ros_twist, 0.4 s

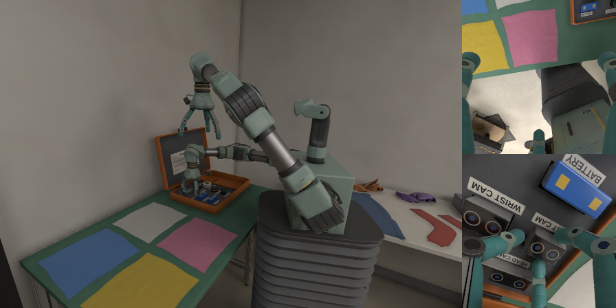R 597 -283 59, 0 3 -100, 34 94 3, 42, tips 0 -28 146, 26 15 146, -26 15 146. L 453 0 465, 0 0 -100, 0 -100 0, 142, tips 0 82 147, 71 -41 147, -71 -41 147. Base. Camera 224 779 622, 14 -95 -28, -99 -16 4

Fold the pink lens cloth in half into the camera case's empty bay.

right_twist: {linear: {x: -0.001, y: 0.001, z: 0.038}, angular: {x: 0.00, y: 0.00, z: 0.00}}
right_gripper: {position: 0.045}
right_thumb: {thumb_x: 0.000, thumb_y: -0.002, thumb_z: 0.000}
right_index: {index_x: 0.000, index_y: 0.000, index_z: 0.000}
right_middle: {middle_x: -0.001, middle_y: 0.002, middle_z: 0.000}
left_twist: {linear: {x: -0.002, y: 0.003, z: -0.012}, angular: {x: 0.00, y: 0.00, z: 0.05}}
left_gripper: {position: 0.142}
left_thumb: {thumb_x: 0.000, thumb_y: 0.000, thumb_z: 0.000}
left_index: {index_x: 0.000, index_y: 0.000, index_z: 0.000}
left_middle: {middle_x: 0.000, middle_y: 0.000, middle_z: 0.000}
cmd_vel: {linear: {x: 0.000, y: 0.000}, angular: {z: 0.000}}
